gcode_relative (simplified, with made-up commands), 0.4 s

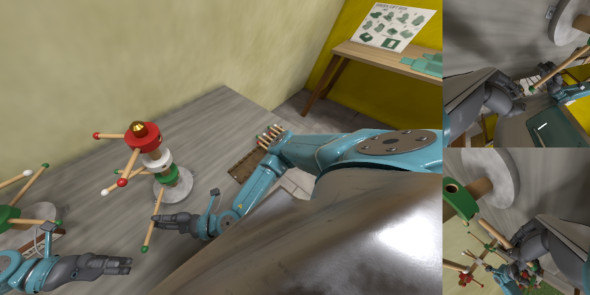R 321 56 109, 59 74 34, 21 27 -94, 8, tips 15 35 124, 21 58 125, 4 58 126. L 267 158 129, -55 -79 26, 20 17 96, 20, tips 15 -29 124, 21 -64 126, 4 -64 125. Base. Head -36 53. Camera 133 -44 583, 49 -35 -80, -59 -81 0

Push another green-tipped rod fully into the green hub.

T1 G91 G1 X5.6 Y-6.4 Z0.1 A-0.9 B-1.2 C0.0 S0.0
T2 G91 G1 X-0.4 Y-2.2 Z1.0 A0.0 B0.0 C0.0 S19.6
